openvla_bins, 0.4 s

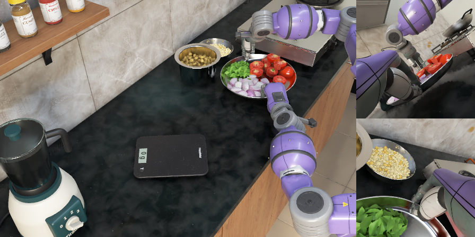R 266 -241 1474, 5 75 66, -10 -66 75, 0, tips 15 42 123, 20 53 126, 4 54 125, -12 55 122. L 314 -72 1277, -3 6 100, 10 99 -6, 0, tips 15 -43 124, 22 -53 126, 4 -54 124, -13 -54 122. Camera 874, -5 -74 -67

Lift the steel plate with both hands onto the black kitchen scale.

102 168 81 126 110 113 0 128 128 128 128 128 128 128 128 128 128 128 128 127 163 85 128 111 112 0 128 128 128 128 128 128 128 128 128 128 128 128
